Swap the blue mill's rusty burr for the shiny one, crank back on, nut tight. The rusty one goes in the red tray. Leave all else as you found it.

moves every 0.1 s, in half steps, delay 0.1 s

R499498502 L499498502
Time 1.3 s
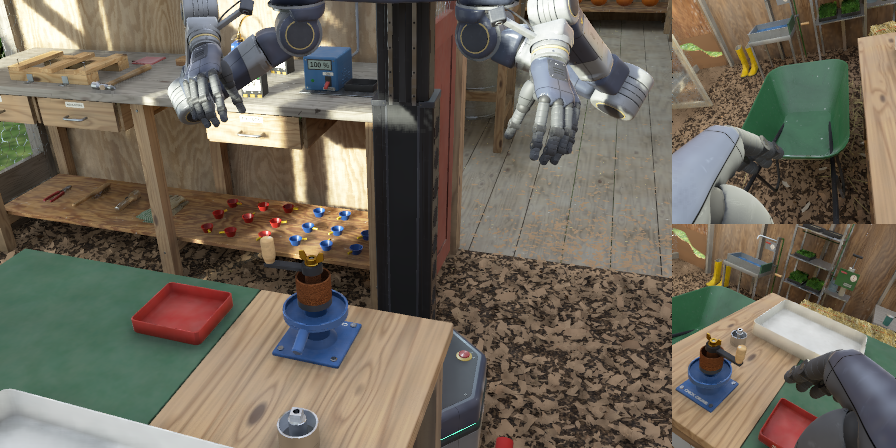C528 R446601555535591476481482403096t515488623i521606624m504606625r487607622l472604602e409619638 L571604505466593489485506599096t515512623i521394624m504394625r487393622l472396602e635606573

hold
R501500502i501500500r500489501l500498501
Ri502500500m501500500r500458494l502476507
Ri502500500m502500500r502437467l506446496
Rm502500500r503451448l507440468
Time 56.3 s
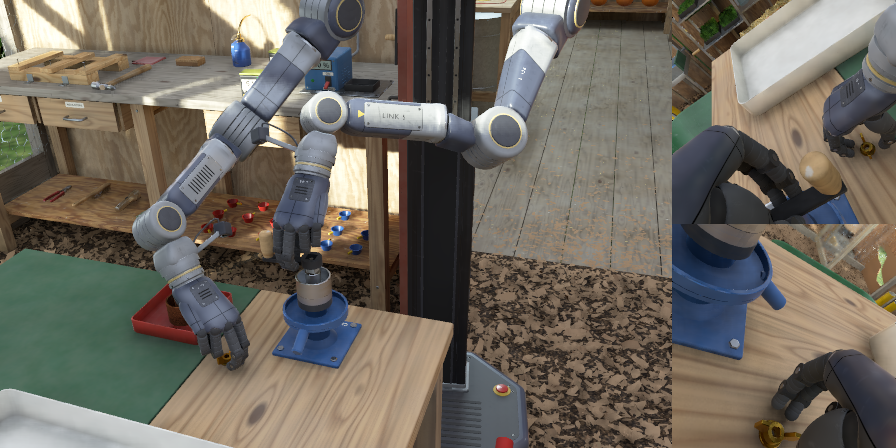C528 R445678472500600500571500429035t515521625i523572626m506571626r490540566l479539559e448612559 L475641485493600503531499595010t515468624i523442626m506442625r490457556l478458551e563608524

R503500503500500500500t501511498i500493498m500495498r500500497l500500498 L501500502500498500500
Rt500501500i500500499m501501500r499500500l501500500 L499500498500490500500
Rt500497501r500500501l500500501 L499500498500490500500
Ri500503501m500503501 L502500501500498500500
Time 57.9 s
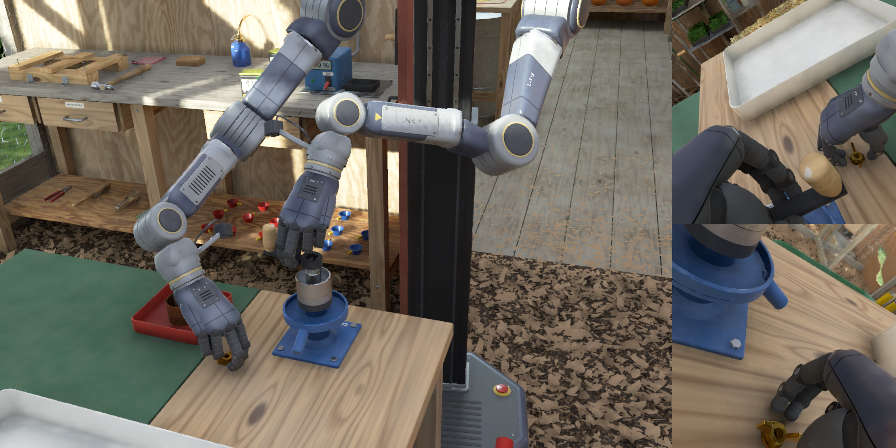C528 R445678472500600500571500429032t515523624i523570625m506570625r490540566l478539560e449612559 L475639485482598508533499595010t514467624i523442626m507441625r490457556l478458551e567612524

hold
L500502500496490491500
L496504499494478482500
L496502499495478488500
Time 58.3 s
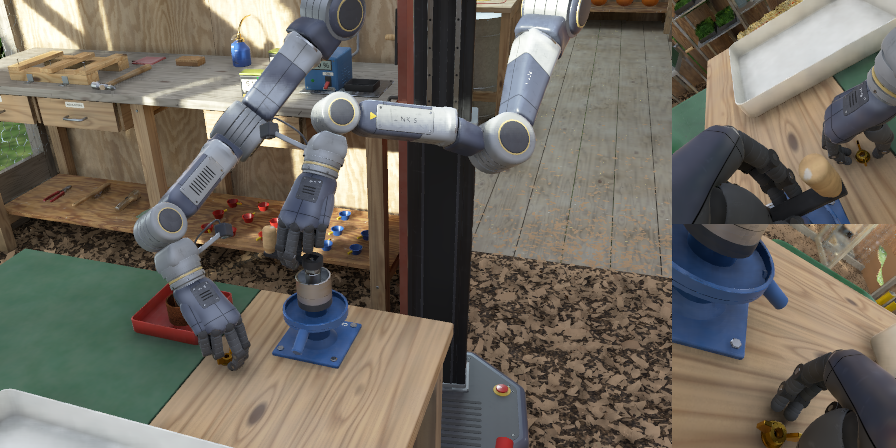C528 R445678472500600500571500429032t515523624i523570625m507570625r490540566l478539560e449612559 L475640485487599505527499596010t514467624i523443625m507441625r490457556l478458551e566611524

Rm499501500 L499502498497486497500
L506502502500504500500
L510500509500518500500
L508500510500516500500
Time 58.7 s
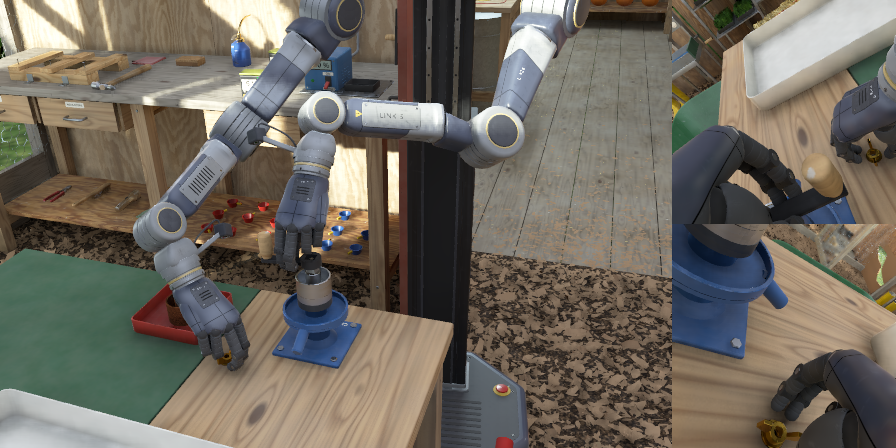C528 R445678472500600500571500429032t515524624i523571625m506571625r490540566l478539560e449612559 L475641485490599503523499597010t514467624i523442625m507441625r490457556l478458551e562608525

L500500506500504500500
L496500499500488500500
L495500495500480500500
Ri501500500m500499500 L501500496500492500500
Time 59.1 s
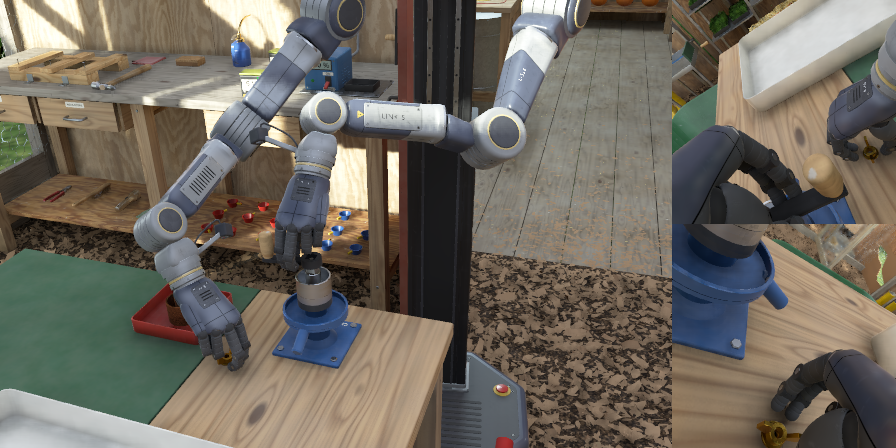C528 R445678472500600500571500429032t515524624i523571625m506571625r490540566l478539560e449612559 L475641485491600503522499598010t514468624i523442625m507441625r490457556l478458551e562609525

L506500502499506502500
Rt500499500
hold
Ri499500500
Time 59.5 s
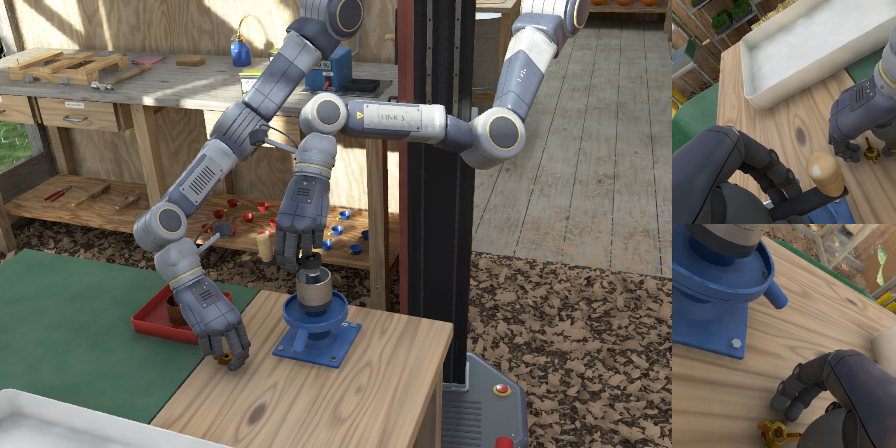C528 R445678472500600500571500429032t515524624i524570625m506570625r490540566l478539560e449612559 L475642485490599503523500597010t515468624i523442625m507441624r490457556l478458551e562609525

hold
hold
L506494502504504509500
L508488500506506518500
L506488500505504514500
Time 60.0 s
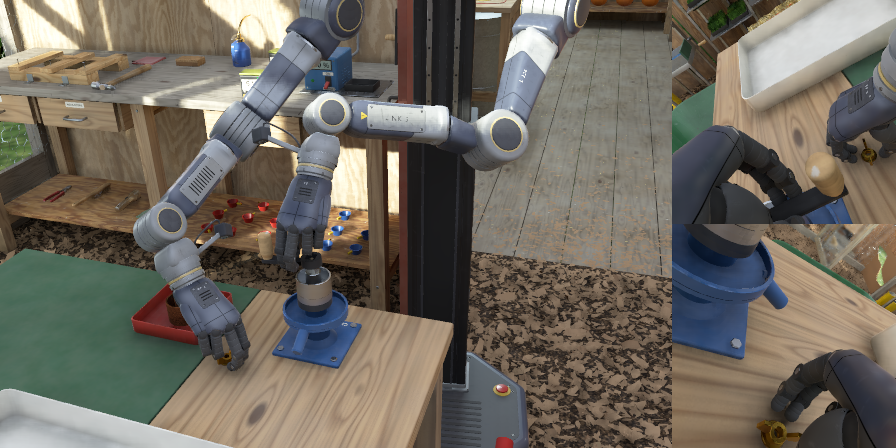C528 R445678472500600500571500429031t515524624i523570625m506570625r490540566l478539560e449612559 L475641485486599505525499597010t515468624i523442625m507441624r490457556l478458551e563610525

L504490501
L501492502499500502500
hold
hold
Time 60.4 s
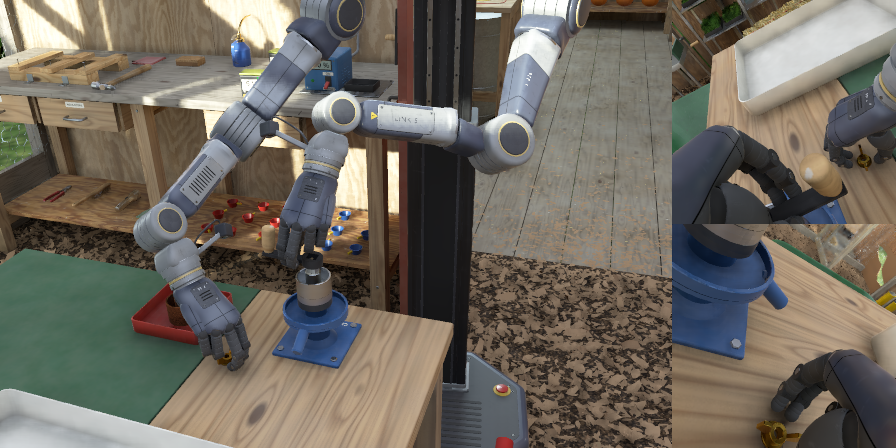C528 R445678472500600500571500429032t515523624i523570625m506570625r490540566l478539560e449612559 L475639485482598506526499597010t515468624i523442625m507441625r490457556l478458551e566611525

Rt500499501i501500500
L503498503501502498500t504482494m499507498
L500502506498510491500
L498504508496516484500e490480489
Ri499500500 L499504504497506487500
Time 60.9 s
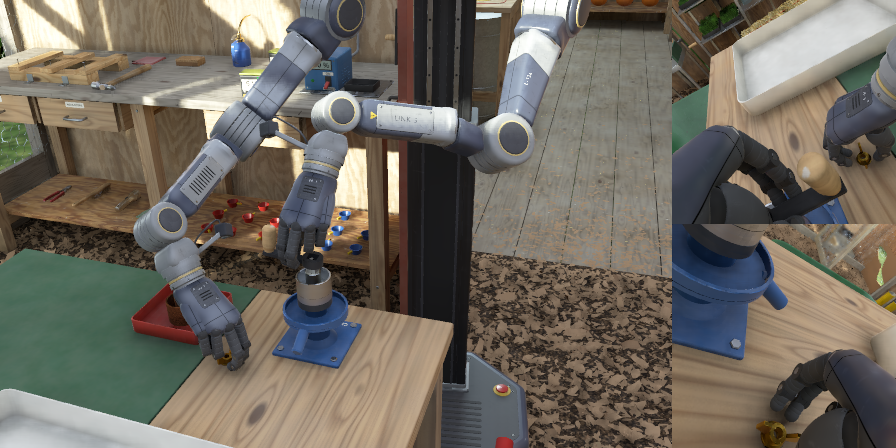C528 R446678472500600500571500429032t515524625i524570625m506570625r490540566l478539560e449612559 L475640485485599506529499596010t515468624i523442625m506441625r490457556l478458551e566611524

L501502496499496496500
Rt500498500 L506502502500506500500
L508500508499518502500
L506500510500514500500
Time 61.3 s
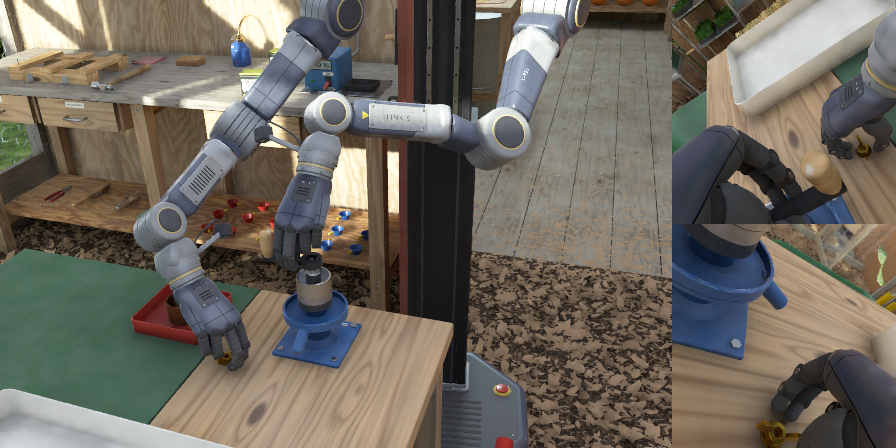C528 R445678472500600500571500429031t515524625i523570625m506570625r490540566l478539560e449612559 L475641485491599505533498594010t515468624i523442625m506441625r490457556l478458551e565609523

Rt499498500 L502500507500502500500
L498500499500488500500
L497500495500482500500
L499498498499492502500
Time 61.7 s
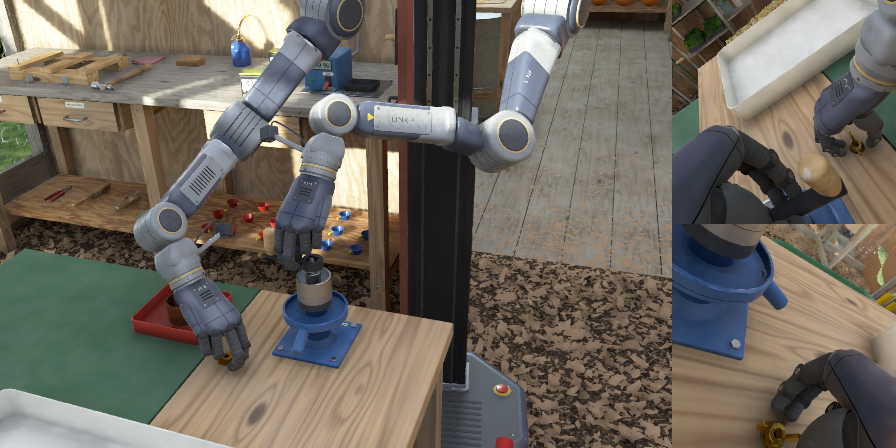C528 R446678472500600500571500429032t515523625i523570625m506570625r490540566l478539560e449612559 L475642486491599506535498594010t515468624i523442625m506441626r490457556l478458551e565610524

L503498503499504502500
L505498503500506500500
Rt500498500
hold
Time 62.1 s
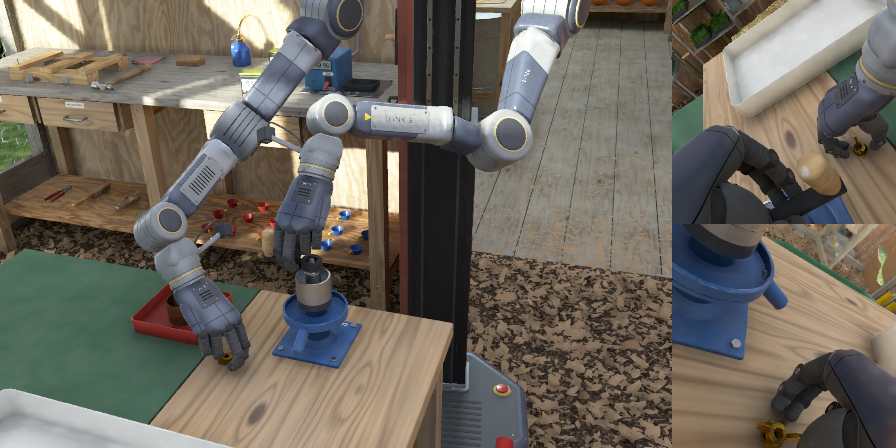C528 R445678472500600500571500429032t515523624i523570625m506570625r490540566l478539560e449612559 L475642486491599505534498594010t515468624i523442625m506441626r490457556l478458551e565610524

hold
Rt500504500i500496500m500495500 L503506503496502499500
L503512503494504498500t502483495i498511496
Rt500505500i500495500m500495500 L503510503
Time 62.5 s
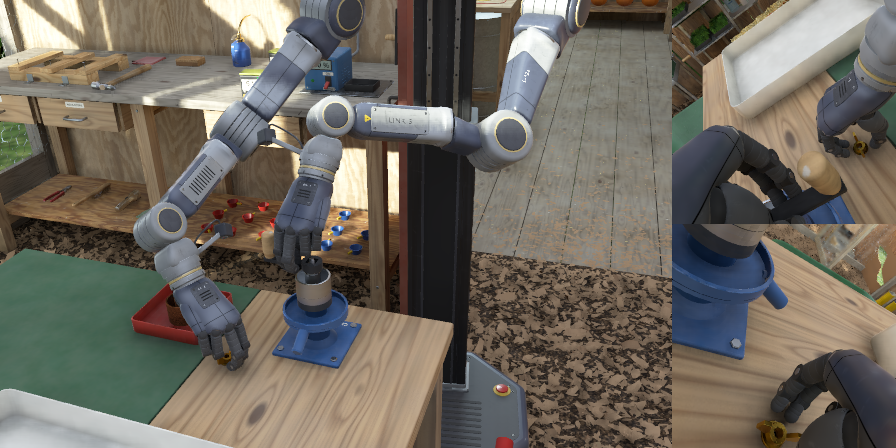C528 R445678472500600500571500429029t515524624i523569625m506567625r490540566l478539560e449612559 L475643486491600504535499594010t515468624i523442625m506441625r490457556l478458551e565610524

Rt500505500i500495500m500495500 Lt502484495m500506497
Rt500505500i500495500m500495500
R504500501t500506500i500495500m500495500 Li498510496
Rt500506500i500495500m500495500
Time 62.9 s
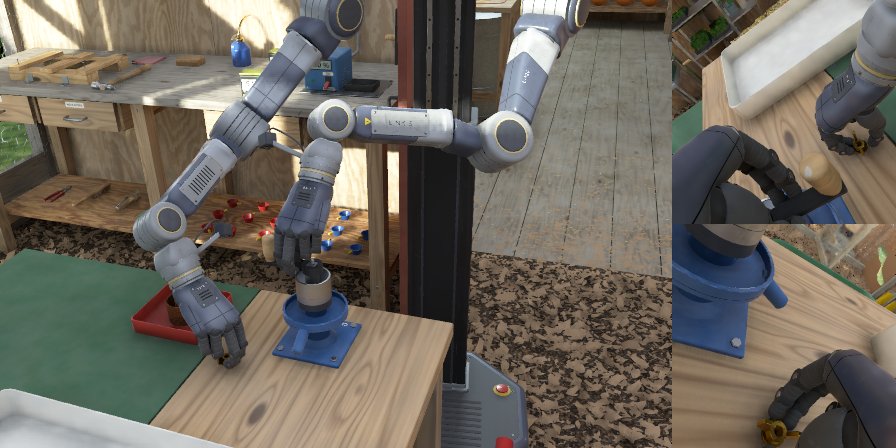C528 R445678472500600500571500429019t515527625i523562625m506561625r490540566l478539560e449612559 L475644486492600503536500593011t515468624i523442626m507441625r490457556l478458551e565610524

Rt500507499i500495500m500495500
Rt500508499i500495500m500495500
Rt500503499i500495500m500499500
Rt500504499i500497500m500499499
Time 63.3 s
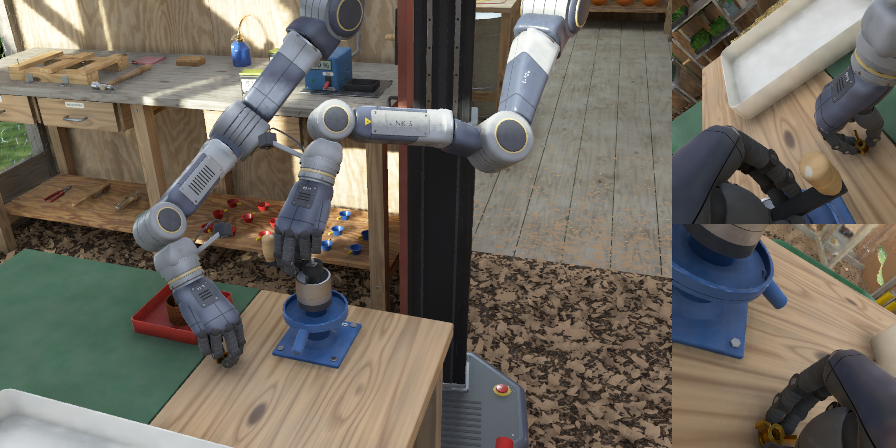C528 R445678472500600500571500429012t515530625i524557626m506557626r490540566l478539560e449612559 L475644486492600503536500593011t515468624i523442625m507441625r490457556l478458551e565610524

Rt500510497i499497498m500496498r500500499l501500499
Rt501516495i499495497m500493497r500500497l501500497
Rt501520494i499493497m500491496
Rr500500497l501500497 Lt502488496i499508497m500504498
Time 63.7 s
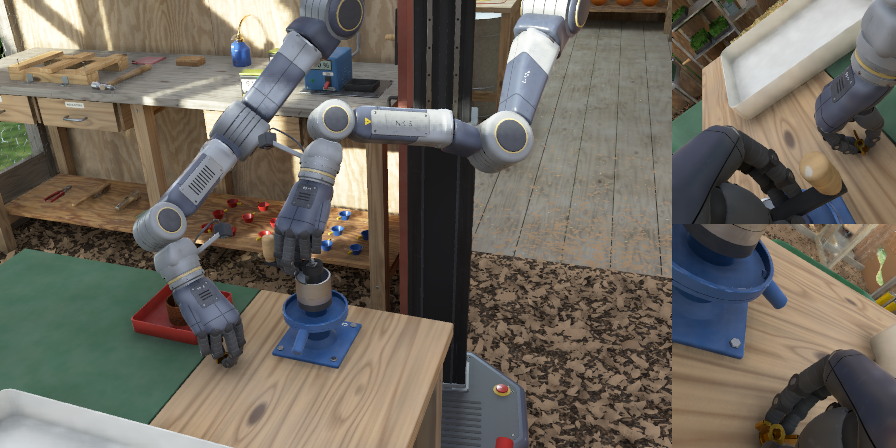C528 R445678472500600500571500429011t516531625i524556625m506557626r490540564l479539558e449612559 L475644486492600503536500593011t515468624i523442625m507441625r490457556l478458551e565610524

Rr500500497 Lt501496499i500503499m500501499
Rr500500497l500500498 L502496501t500501500i500499500m500499500
L502494501t500502500i499498500m500498500
R505496503r500500497l500500498 L501490502t500503500i499497500m500497500
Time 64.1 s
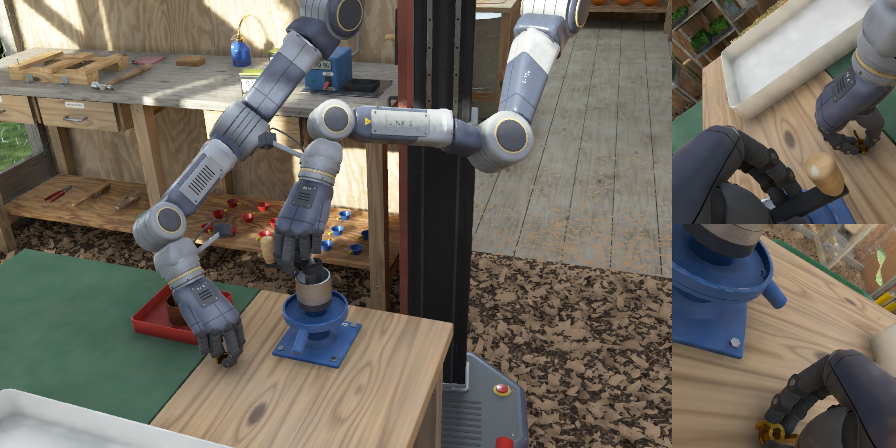C528 R445678472500600500571500429010t516531625i524555625m507557626r491540561l479539555e449612559 L475644486492600503536500593014t515470625i523441626m507440625r490457556l478458551e565610524

R506474502e489492501 L503472503t500504500i500496500m500496500
R509446496500498500500t502515495i498495498r500501497l500501498e482486504 L506456502498502499500t500510500i500487500m500488500r500502504l500501502
R524416486500494500500t503512497m499491496l500501498e484476492 L522450493493504502500t500516500i501481500m500482500r500501504l501502505
R543398476500490500500e489468479 L547454487486508505500t500512500r500502507l500501504
